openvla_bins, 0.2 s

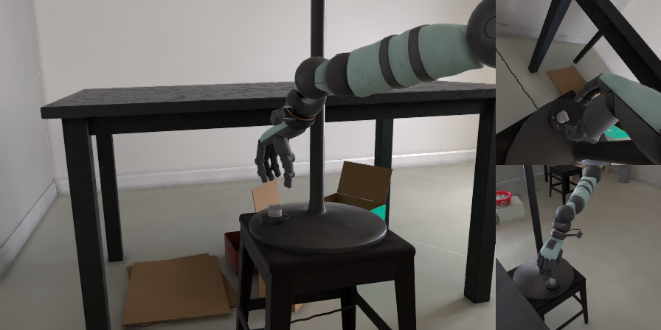R 61 28 952, 8 96 26, -59 -16 79, 50, tips 15 14 124, 23 79 126, 5 80 125, -14 80 122, -35 80 109. Base. Camera 769, -2 -97 -22

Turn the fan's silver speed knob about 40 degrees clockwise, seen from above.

128 142 131 128 128 128 133 128 128 128 128 128 128 128 128 128 128 128 128 128 128 128 128 128 128
